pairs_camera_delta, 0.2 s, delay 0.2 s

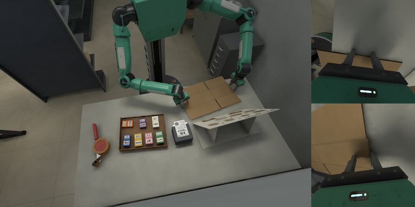R 223 -3 1200, 38 38 84, -86 47 18, 45. L 630 -136 1259, 4 52 85, 33 80 -50, 50. Base. Camera 1066, -7 -51 -86

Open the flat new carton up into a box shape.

R: position x=+18 y=-16 z=-13 rotation rx=+0.1 ry=+0.4 rz=-0.4 grip=-2 | L: position x=-4 y=+2 z=+1 rotation rx=-0.2 ry=-0.4 rz=+0.4 | base forward=+0 left=+0 turn_left=+0.0
